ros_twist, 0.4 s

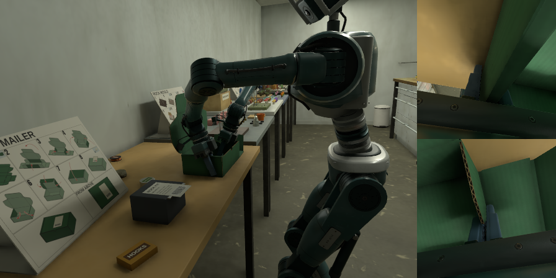R 472 -129 18, 39 0 -92, 1 -100 0, 3. L 415 112 23, -36 0 -93, 1 -100 0, 17. Base. Camera 57 1056 393, 36 -90 -24, -93 -35 -6

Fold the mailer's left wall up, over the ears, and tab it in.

right_twist: {linear: {x: 0.000, y: 0.000, z: 0.000}, angular: {x: 0.00, y: 0.00, z: 0.00}}
right_gripper: {position: 0.000}
left_twist: {linear: {x: 0.000, y: 0.000, z: -0.010}, angular: {x: -0.01, y: -0.01, z: 0.00}}
left_gripper: {position: 0.020}
cmd_vel: {linear: {x: 0.000, y: 0.000}, angular: {z: 0.000}}
